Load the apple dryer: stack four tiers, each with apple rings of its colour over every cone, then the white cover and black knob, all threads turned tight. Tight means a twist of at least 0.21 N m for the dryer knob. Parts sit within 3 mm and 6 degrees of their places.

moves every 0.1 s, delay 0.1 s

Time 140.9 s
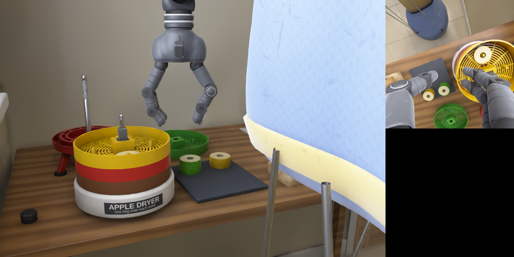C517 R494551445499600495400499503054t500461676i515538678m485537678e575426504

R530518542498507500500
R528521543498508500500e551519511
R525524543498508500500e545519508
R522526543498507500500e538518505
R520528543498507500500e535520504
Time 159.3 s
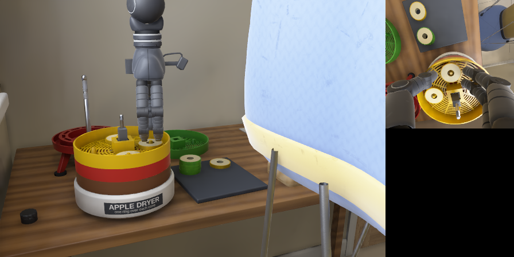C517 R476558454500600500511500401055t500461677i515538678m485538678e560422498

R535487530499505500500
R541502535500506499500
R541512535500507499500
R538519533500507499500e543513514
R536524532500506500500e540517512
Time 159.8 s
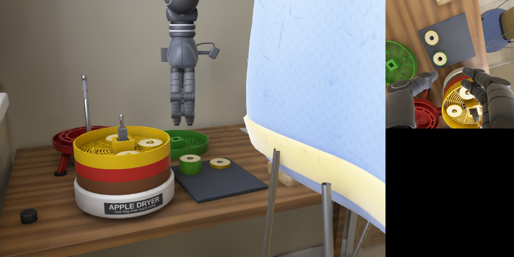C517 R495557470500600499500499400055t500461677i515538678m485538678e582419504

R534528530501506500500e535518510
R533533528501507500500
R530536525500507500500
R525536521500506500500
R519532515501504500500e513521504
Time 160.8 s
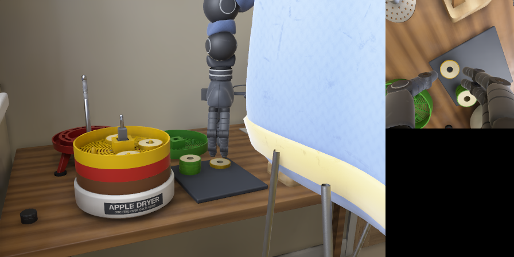C517 R517583490500600499486499401055t500461677i515538678m485538678e605436511

hold
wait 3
R500508499500499500500t500497500i500502500m500503500
R501517499500497500500
R501521499e500526502
R500518499e507530503
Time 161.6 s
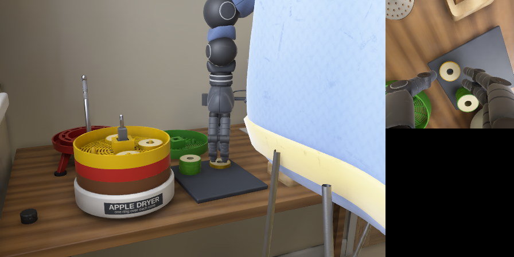C517 R517588490500600499488499401059t500458677i515540678m485540678e604439511

R501510503500500500500e509522502
R503503509
R505499514
R506497518
R507499519
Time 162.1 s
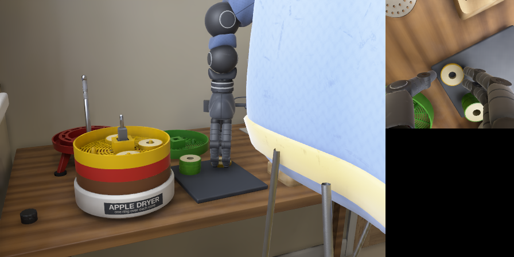C517 R519592495500600499488499401060t500458677i515540678m485540678e608446512

R507499519
R506499517
R504498512500498500500
R501498503500488500500
R500498497501475500500e492493499
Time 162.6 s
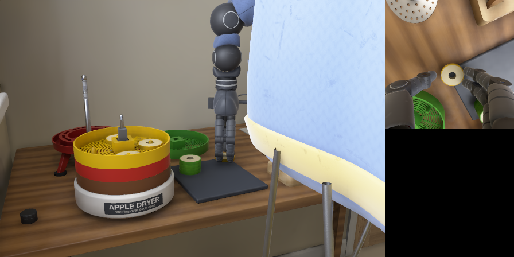C517 R522592503500600499491499400060t500458677i515540678m485540678e612446512

R499499495501464500500
R499499497500456500500e488486499
R499498499499453499500
R500498499500452499500
R500500498500452500500e487486497
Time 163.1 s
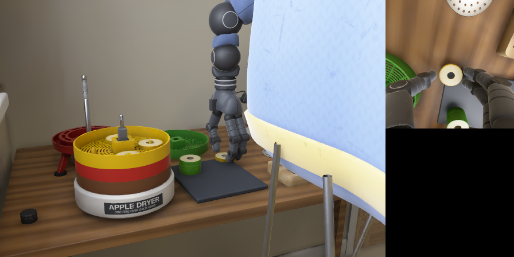C517 R522592502501600499559499420060t500458677i515540678m485540678e607439511

R500498499500453500500
R500498498500459500500e501505500
R499497499499468500500e516523504
R501502499496482501500
R500502500494494502500
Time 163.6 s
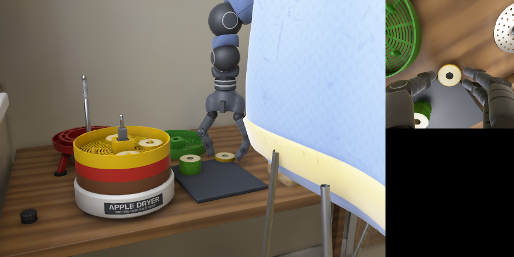C517 R522592502501600499598499478060t500458677i515540678m485540678e606438511

R499504500492499502500
R499503500492500501500
R499502500
hold
hold
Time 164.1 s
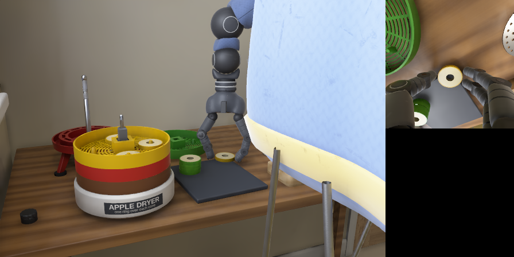C517 R522594503499599488598498481060t500458677i515540678m485540678e610442511

hold
Rt500506500i500495500m500495500
hold
Ri500495500m500495500
Rt500502500i500495500m500499500
Ri500495500
Ri500495500
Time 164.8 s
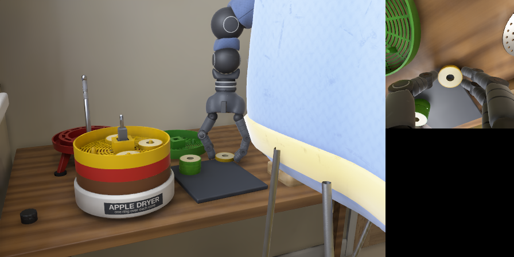C517 R522594503499599488598498481051t500462677i515534678m485537678e610443511

Rt500504499i500499500m500498500
Rt500506498i500498499m500497499
R499494498
R498485497t500505499i500497499m500496499
R492474492500502500500i500496499
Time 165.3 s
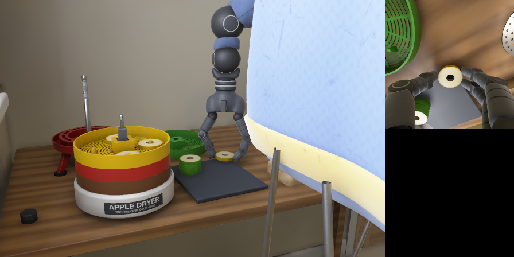C517 R521593502499599488598499481049t500464676i515534678m485537678e610442511

R481466483500504500500
R471462476501507500500
R466463472502509499500
R464464469502511499500
R462465469502512499500
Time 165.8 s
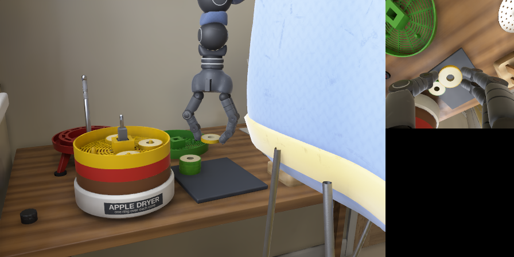C517 R509576492498600490595499470048t500464676i515534678m485536678e605434510

R462467468501511500500e468487494
R462468468501511499500
R462468468501511499500
R461469467502512499500
R460471467502512499500e461489489
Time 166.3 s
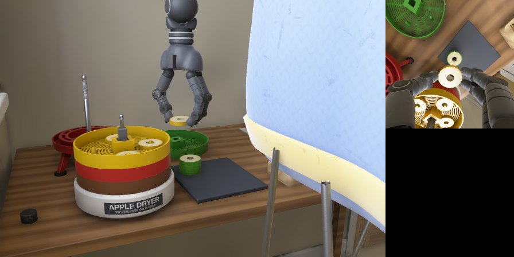C517 R489559476498600493587499450048t500464676i515534678m485536678e588427507

R460472466502511499500e458487486
R459473466501511499500e458489485
R459475465501511499500e457491483
R458479465501511499500
R457483464502511499500
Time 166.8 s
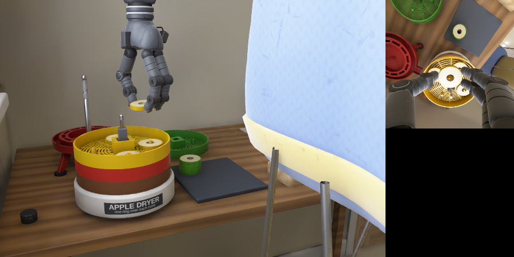C517 R468545459499600497574499433048t500464676i515534678m485536678e565420499

R456491464502512499500
R457504464502512499500
R464519469501510499500e455506475
R475531479501508499500e463506478
R486532489501505500500e477510487
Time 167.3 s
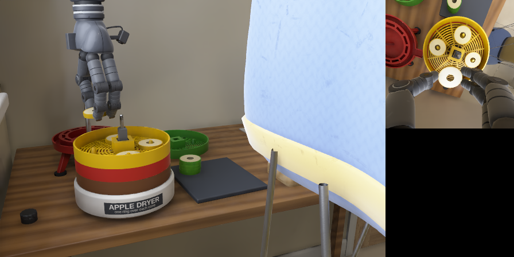C517 R447547442501600499560498420048t500464676i515534678m485536678e540421487

R495526495
R500514499
R501505500500500501500
R501500499
hold
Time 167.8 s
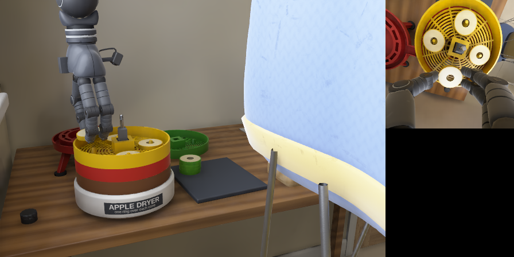C517 R444557441501600499557499418048t500464676i515534678m485536678e533426483

hold
hold
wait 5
R501499499
hold
hold
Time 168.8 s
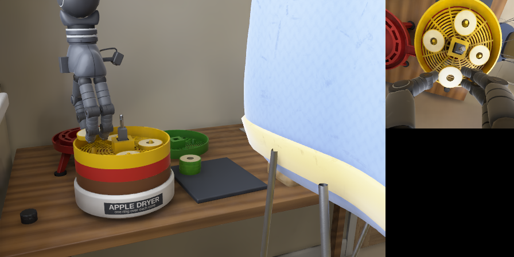C517 R445557441501600499557499418048t500464676i515534678m485536678e533426484

hold
R501505498
R502510499
R502514499
R501514500
R501513499
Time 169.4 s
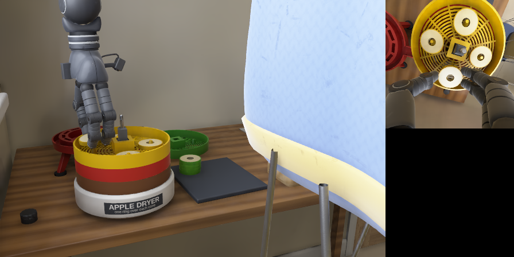C517 R445561441501600499557499418048t500464676i515534678m485536678e533428484

R500511498
R500506498
hold
hold
hold
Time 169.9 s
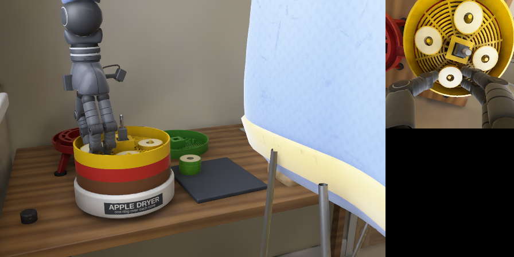C517 R446566441501600499557499418048t500464676i515534678m485536678e533432484

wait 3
R499499500
hold
R499499500
hold
hold
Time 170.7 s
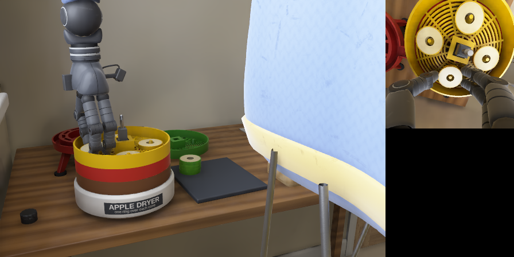C517 R445566441501600499557499418048t500464676i515534678m485536678e532432484

hold
Rt500502500i500498500m500498500
Rt500501500i500499500m500499500
Rt500499500i500502500m500502500
Rt500498500i500503500m500503500
Rt500498500
hold
Rt500499500i500502500m500499500
Rt500499500
R500493499
R500484499
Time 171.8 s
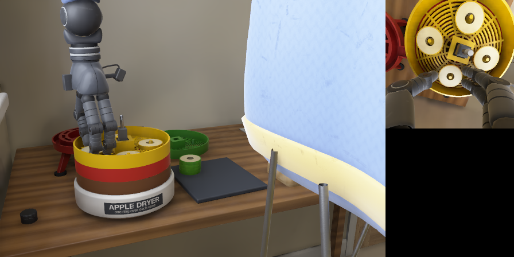C517 R445566441501600499557499418054t500461677i515537678m485539678e532432484

R496475505
R490468514500501500500e503481498
R487467528e506478499
R488472541500501500500
R495483549
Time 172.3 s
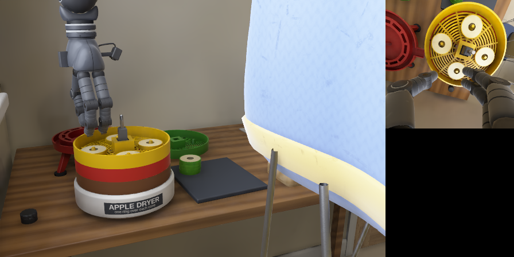C517 R442553448501600499556499417054t500461677i515538678m485538678e535423484

R504492553500501500500
R512501554501501500500
R518508552501501501500
R522513549501501501500e524507516
R524515547501502500500
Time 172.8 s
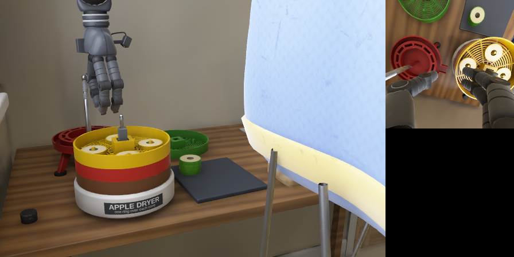C517 R445551475500600499555499416054t500461677i515538678m485538678e545422490

R526517545
R527520543500501500500
R528521543
R528522542501502500500e521514512
R529523541e520514511
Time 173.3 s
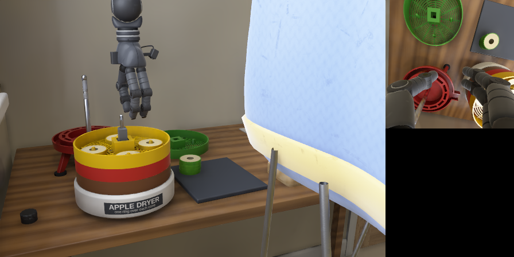C517 R459561500500600499553499415054t500461677i515538678m485538678e558427498

R529522541e521516511
R530523539501501500500e519517510
R530525539e518518509
R528523537500501501500e517516508
R526521534500501501500e515517507
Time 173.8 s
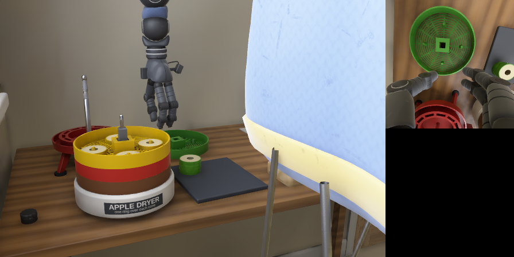C517 R475574522500600500551500414054t500461677i515538678m485538678e569434503

R521517526501501500500
R515511517
R507505509
hold
hold
